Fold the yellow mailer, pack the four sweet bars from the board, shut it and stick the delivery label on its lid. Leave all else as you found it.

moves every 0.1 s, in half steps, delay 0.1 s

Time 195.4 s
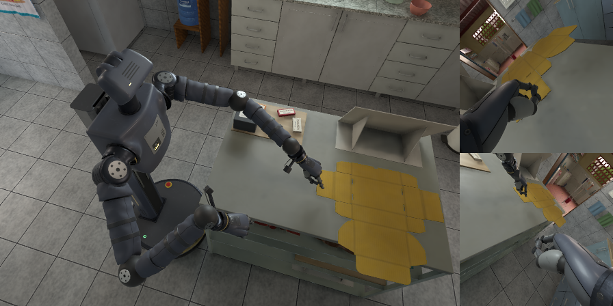C556 R509744332500600500599500516000t533578595i528606624m506540564r490538559l478537554e424735295 L597777398515599493411517543000t533422595i528394624m506460564r490462559l478463555e514720470

hold
hold
hold
hold
L501498498
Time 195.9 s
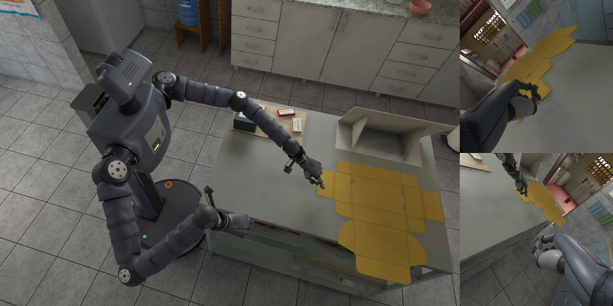C556 R509744332500600500599500516000t533578595i528606624m506540564r490538559l478537554e424735295 L598776398516598493411517543000t533422595i528394624m506460564r490462559l478463555e514720470

hold
hold
hold
L498518501
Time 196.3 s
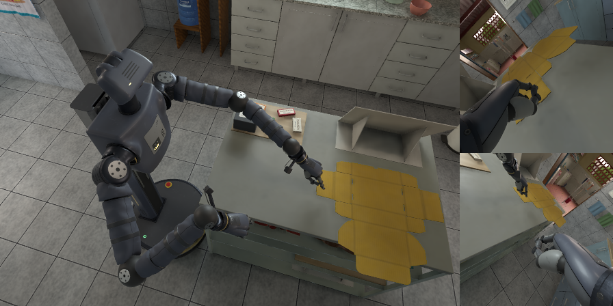C556 R509744332500600500599500516000t533578595i528606624m506540564r490538559l478537554e424735295 L598776398516598493411517543000t533422595i528394624m506460564r490462559l478463555e514720469

L498534499
L496538499
L496530499500502500500
L494524502
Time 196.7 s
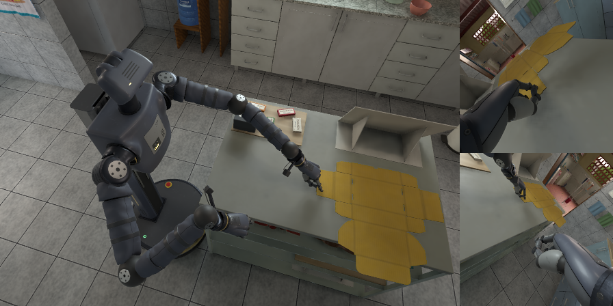C556 R509744332500600500599500516000t533578595i528606624m506540564r490538559l478537554e424735295 L597783397516598492412518543000t533422595i528393624m506460564r490462559l478463555e513723468

L493524504i500497497
L497522503
Li501501498
L500514500
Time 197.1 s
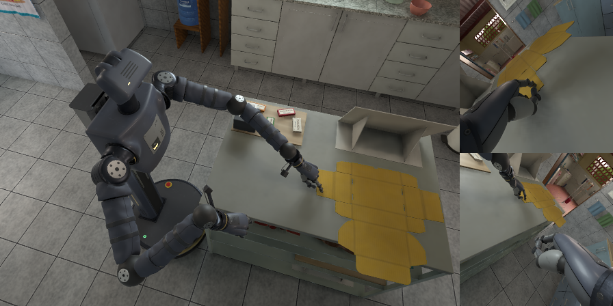C556 R509744333500600500599500516000t533578595i528606624m506540564r490538559l478537554e424735295 L597785398517598491412519543000t533422595i529387620m506460564r490462559l478463555e513725469

Li501502500
Li500506502
L497516503i500507502
L495520504i500505503
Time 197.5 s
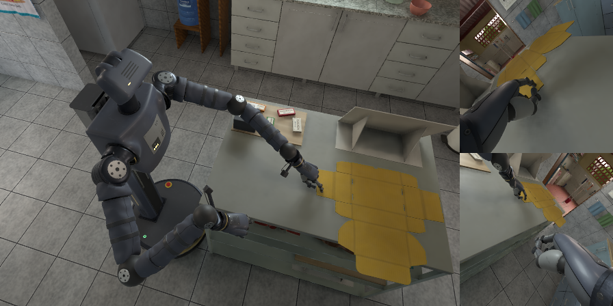C556 R509744333500600500599500516000t533578595i528606624m506540564r490538559l478537554e424735295 L597785398517598491412520543000t533422595i529387618m506460564r490462559l478463555e513725469

L483520505504502505500
L473518506504506505500i500507504
L468516505504508505500
L464514506504508507500i501513506
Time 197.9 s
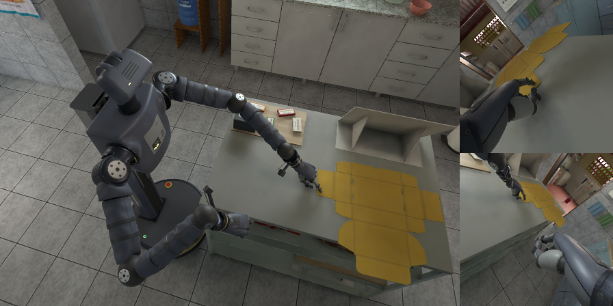C556 R509744333500600500599500516000t533578595i528606624m506540564r490538559l478537554e424735295 L593786399517598490413520546000t533422595i528380617m506460564r490462559l478463555e513726474

L460512507506508507500i501515506e502494529
L457512508506510507500i501516507
L447512511504514507500i500516506
L435512513504516507500i500513505
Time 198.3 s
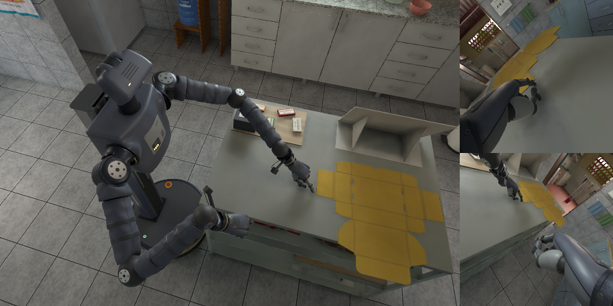C556 R509744332500600500599500516000t533578595i528606624m506540564r490538559l478537554e424735295 L584785400515598490417518552000t533422595i529384619m506460564r490462559l478463555e513725483

L427512513506516507500i500514505
L425512514507518508500i500515505
L427512513507518508500i500516505e495490539
L429514512507518508500i500517505
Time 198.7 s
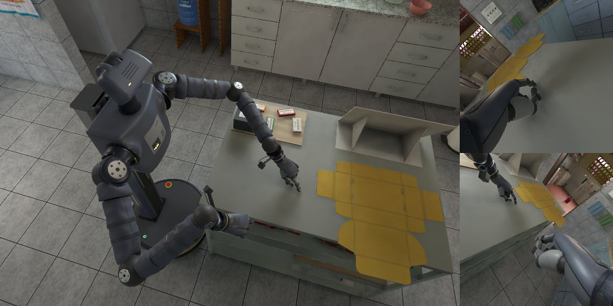C556 R509744333500600500599500516000t533578595i528606624m506540564r490538559l478537554e424735295 L569785402513599490423516562000t533422595i529386620m506460564r490462559l478463555e511724494

L427514513506518507500
L427514513506518507500i500516505
L426514511509518508500
L426516511509518508500i500516505
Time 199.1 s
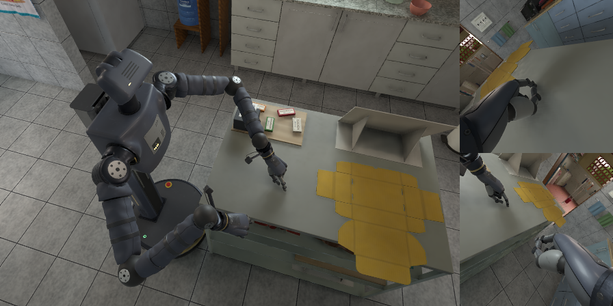C556 R509744333500600500599500516000t533578595i528606624m506540564r490538559l478537554e424735295 L555784404510599489431515571000t533422595i529389621m506460564r490462559l478463555e509724502

L426516511509520508500e494492523
L426516511509520508500i500516505e495488520
L426518511509518508500
L427518513510518507500
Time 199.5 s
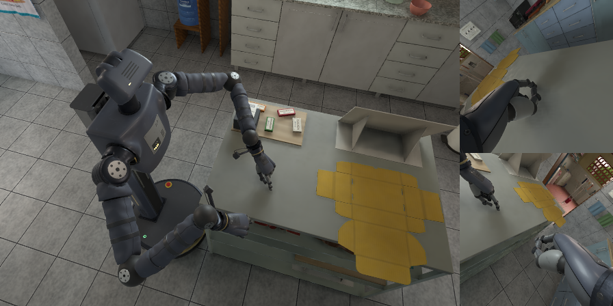C556 R509744333500600500599500516000t533578595i528606624m506540564r490538559l478537554e424735295 L541784406508599489441513579000t533422595i528390621m506460564r490462559l478463555e507722508

L426518511510520507500
L426518511510520507500
L426518511510518505500i502517504
L426518511510518505500
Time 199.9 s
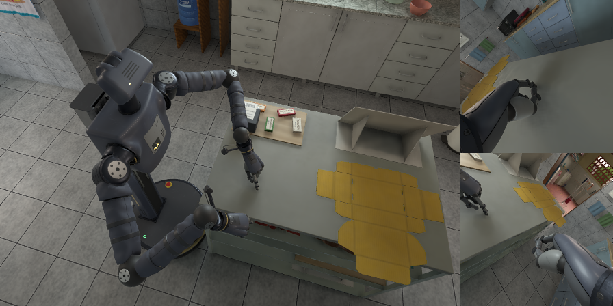C556 R509744333500600500599500516000t533578595i528606624m506540564r490538559l478537554e424735295 L526783408506599490451511586000t533422595i527390621m506460564r490462559l478463555e505722512

L426518509512520507500e502492501
L426518511512520507500e504490499
L428518511512518507500i503515504
L428518509512518507500
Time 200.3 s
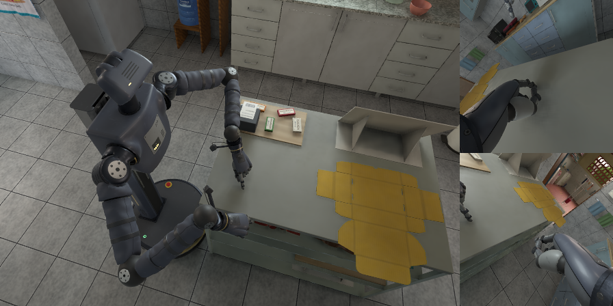C556 R509744333500600500599500516000t533578595i528606624m506540564r490538559l478537554e424735295 L512783409504600492462509592000t533422595i528391621m506460564r490462559l478463555e504721514

L426518509512520505500
L426518509514520504500
L432518509514518504500
L440518509512516505500
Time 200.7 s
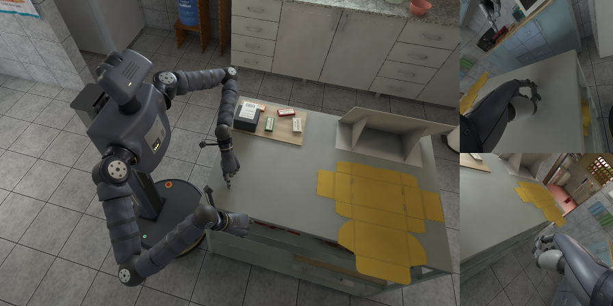C556 R509744333500600500599500516000t533578595i528606624m506540564r490538559l478537554e424735295 L498783410502600493473507596000t533422595i528390621m506460564r490462559l478463555e503722515

L450518508512514505500i503515504
L459518508513512502500
L462518507513510502500e511498480
L462518505511510503500
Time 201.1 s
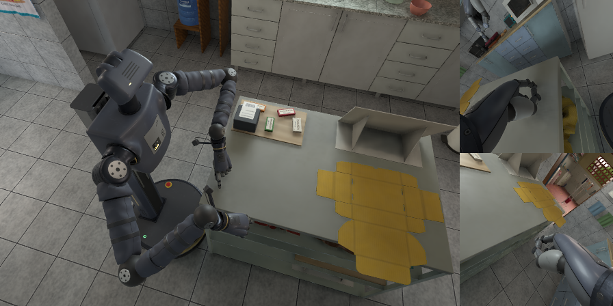C556 R509744333500600500599500516000t533578595i528606624m506540564r490538559l478537554e424735295 L490782410501600494480506598000t533422595i529390621m506460564r490462559l478463555e503723514

L462518505511510503500
L464518506513510502500
L476510503
L487504500
